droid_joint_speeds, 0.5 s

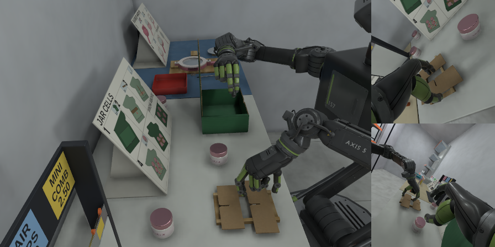R joints 83 55 -60 109 123 -41 -22, 453 -65 1021, 15 63 -76, 29 71 65, 49, tips 15 15 124, 24 79 125, 6 79 125, -10 40 66, -21 39 60. L joints 106 56 -95 120 69 -75 52, 480 208 869, 3 13 -99, -98 22 0, 65, tips 15 -7 124, 24 -86 125, 6 -87 125, -10 -40 66, -21 -39 59. Torso joints 235. Base. Camera 749 700 1453, -15 -82 -56, -97 22 -7

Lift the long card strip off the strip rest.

[0.13, -0.49, -0.04, -0.33, -0.04, -0.11, -0.18, 0.48, 0.000, 0.000, 0.000, 0.000, 0.000, 0.000, 0.000, 0.000, 0.000, 0.000, 0.000, 0.000, 0.000, 0.000, 0.000, 0.01, 0.00, 0.00, 0.00, 0.01, -0.01, 0.00, 0.32, 0.000, 0.000, 0.000, 0.000, 0.000, 0.000, 0.000, 0.000, 0.000, 0.000, 0.000, 0.000, 0.000, 0.000, 0.000, -0.003, 0.000, 0.000, 0.000]
